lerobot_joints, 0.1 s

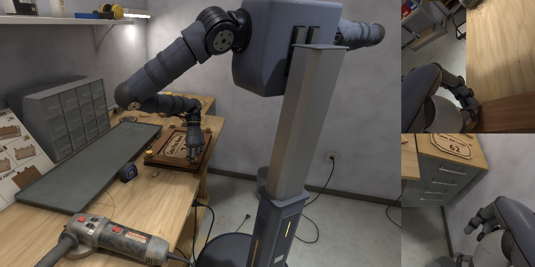R joints 46 92 -70 112 69 -32 20, 453 -429 248, 0 0 -100, 98 19 0, 18, tips 15 24 125, 15 69 126, 6 44 74, -9 40 66, -21 39 60. L joints 25 52 -79 118 64 -98 -131, 177 252 69, -1 0 -100, 94 -34 -1, 0, tips 17 -44 120, 22 -53 122, 7 -60 124, -10 -43 56, -22 -42 51. Torso joints 945. Base. Camera -552 576 586, 80 -40 -45, -43 -90 4
{"right_j1.pos": 46.0, "right_j2.pos": 91.7, "right_j3.pos": -69.9, "right_j4.pos": 112.1, "right_j5.pos": 69.0, "right_j6.pos": -31.6, "right_j7.pos": 19.8, "right_grip.pos": 18, "right_thumb_x.pos": 15.2, "right_thumb_y.pos": 24.1, "right_thumb_z.pos": 124.5, "right_index_x.pos": 15.4, "right_index_y.pos": 69.5, "right_index_z.pos": 125.7, "right_middle_x.pos": 5.9, "right_middle_y.pos": 43.8, "right_middle_z.pos": 74.3, "right_ring_x.pos": -9.5, "right_ring_y.pos": 39.7, "right_ring_z.pos": 65.6, "right_little_x.pos": -21.3, "right_little_y.pos": 38.9, "right_little_z.pos": 59.9, "left_j1.pos": 24.8, "left_j2.pos": 51.8, "left_j3.pos": -79.2, "left_j4.pos": 117.9, "left_j5.pos": 63.6, "left_j6.pos": -98.1, "left_j7.pos": -131.1, "left_grip.pos": 0, "left_thumb_x.pos": 17.3, "left_thumb_y.pos": -43.7, "left_thumb_z.pos": 119.8, "left_index_x.pos": 22.0, "left_index_y.pos": -53.3, "left_index_z.pos": 121.9, "left_middle_x.pos": 7.3, "left_middle_y.pos": -59.6, "left_middle_z.pos": 123.5, "left_ring_x.pos": -9.9, "left_ring_y.pos": -42.5, "left_ring_z.pos": 55.7, "left_little_x.pos": -21.9, "left_little_y.pos": -41.8, "left_little_z.pos": 51.0, "t1.pos": 944.5, "forward.pos": 0.0, "left.pos": 0.0, "turn_left.pos": 0.0}

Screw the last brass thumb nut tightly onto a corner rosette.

{"right_j1.pos": 46.0, "right_j2.pos": 91.8, "right_j3.pos": -69.9, "right_j4.pos": 112.0, "right_j5.pos": 69.2, "right_j6.pos": -31.5, "right_j7.pos": 19.6, "right_grip.pos": 18, "right_thumb_x.pos": 15.0, "right_thumb_y.pos": 24.5, "right_thumb_z.pos": 124.6, "right_index_x.pos": 15.0, "right_index_y.pos": 68.9, "right_index_z.pos": 125.6, "right_middle_x.pos": 5.9, "right_middle_y.pos": 43.9, "right_middle_z.pos": 74.6, "right_ring_x.pos": -9.5, "right_ring_y.pos": 39.7, "right_ring_z.pos": 65.6, "right_little_x.pos": -20.9, "right_little_y.pos": 39.0, "right_little_z.pos": 59.1, "left_j1.pos": 25.5, "left_j2.pos": 50.4, "left_j3.pos": -81.2, "left_j4.pos": 118.6, "left_j5.pos": 60.9, "left_j6.pos": -100.1, "left_j7.pos": -133.0, "left_grip.pos": 0, "left_thumb_x.pos": 19.0, "left_thumb_y.pos": -62.3, "left_thumb_z.pos": 111.6, "left_index_x.pos": 21.3, "left_index_y.pos": -46.4, "left_index_z.pos": 119.9, "left_middle_x.pos": 5.2, "left_middle_y.pos": -47.9, "left_middle_z.pos": 117.9, "left_ring_x.pos": -10.0, "left_ring_y.pos": -42.3, "left_ring_z.pos": 56.2, "left_little_x.pos": -21.5, "left_little_y.pos": -41.8, "left_little_z.pos": 51.0, "t1.pos": 944.5, "forward.pos": 0.1, "left.pos": 0.0, "turn_left.pos": 0.0}
